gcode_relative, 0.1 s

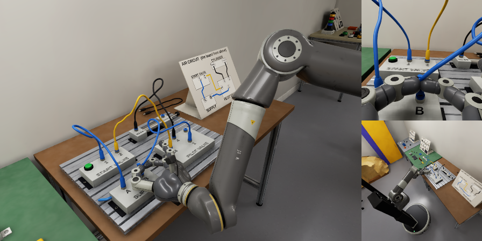R 776 134 100, 94 -34 -7, -34 -94 0, 0, tips 0 -13 159, 30 95 176, 0 7 161, -30 101 174. Base. Camera 445 614 590, 33 -80 -50, -92 -38 -1

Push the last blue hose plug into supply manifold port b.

G91 G1 X-0.5 Y0.3 Z3.4
